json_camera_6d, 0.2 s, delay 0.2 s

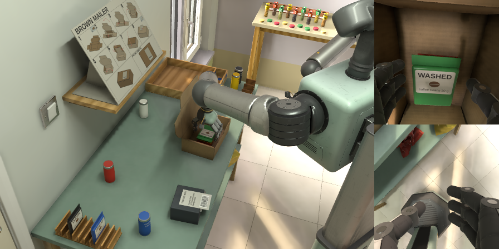R 446 4 1685, -18 62 76, 85 -29 44, 32, tips 0 -25 145, 23 24 147, 0 24 147, -23 24 147. L 90 34 1793, 0 70 72, -92 -28 28, 90, tips 0 54 145, 23 -54 147, 0 -54 147, -23 -55 147. Base. Camera 2023, 4 -77 -63
{"right": {"position": [0.446, 0.004, 1.685], "rotation": [-0.488, -0.732, 0.476, 0.854, -0.285, 0.436], "gripper": 0.032, "thumb": [0.000, -0.025, 0.145], "index": [0.023, 0.024, 0.147], "middle": [0.000, 0.024, 0.147], "ring": [-0.023, 0.024, 0.147]}, "left": {"position": [0.090, 0.034, 1.793], "rotation": [-0.397, 0.658, -0.640, -0.918, -0.283, 0.279], "gripper": 0.090, "thumb": [0.000, 0.054, 0.145], "index": [0.023, -0.054, 0.147], "middle": [0.000, -0.054, 0.147], "ring": [-0.023, -0.055, 0.147]}, "base": [0.000, 0.000, 0.000]}

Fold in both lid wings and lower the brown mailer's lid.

{"right": {"position": [0.437, -0.004, 1.689], "rotation": [-0.045, -0.755, 0.654, 0.993, 0.035, 0.109], "gripper": 0.036, "thumb": [0.000, -0.028, 0.145], "index": [0.023, 0.026, 0.147], "middle": [0.000, 0.026, 0.147], "ring": [-0.023, 0.026, 0.147]}, "left": {"position": [0.095, 0.023, 1.706], "rotation": [-0.511, 0.599, -0.617, -0.860, -0.356, 0.367], "gripper": 0.063, "thumb": [0.000, 0.043, 0.145], "index": [0.023, -0.038, 0.147], "middle": [0.000, -0.037, 0.147], "ring": [-0.023, -0.038, 0.147]}, "base": [0.000, 0.000, 0.000]}
